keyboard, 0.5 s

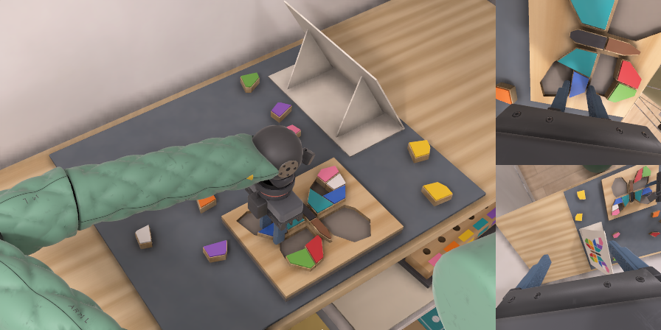R 351 662 1016, 0 100 0, -89 0 -47, 110. L 43 1049 772, 0 100 -1, 56 0 -83, 32. Camera 1092, 0 75 66, 100 0 0

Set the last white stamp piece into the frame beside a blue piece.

L> a47 r26 s1 z15
